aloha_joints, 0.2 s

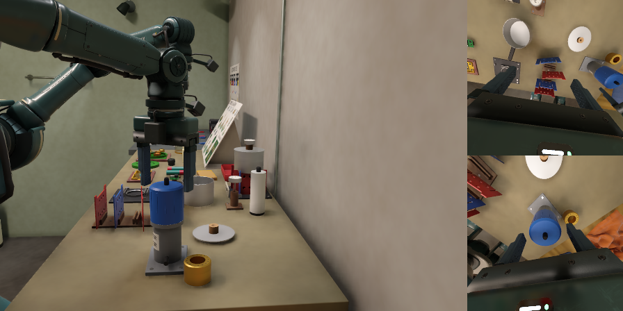R joints 138 13 -132 82 -39 78 162, 484 -88 1001, 0 -1 -100, 89 -47 0, 82. L joints 136 23 -118 71 -49 98 -140, 495 154 1093, 0 0 -100, 0 -100 0, 110. Torso joints 266. Base. Camera 541 -732 1181, 10 98 -20, 99 -10 2
[2.370, 0.401, -2.054, 1.234, -0.857, 1.717, -2.437, 1.00, 2.404, 0.233, -2.298, 1.428, -0.685, 1.365, 2.835, 0.75, 0.266, 0.000, 0.000, 0.000]

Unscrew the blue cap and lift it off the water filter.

[2.371, 0.402, -2.054, 1.235, -0.857, 1.717, -2.437, 1.00, 2.379, 0.228, -2.335, 1.481, -0.696, 1.280, 2.934, 0.75, 0.266, 0.000, 0.000, 0.000]
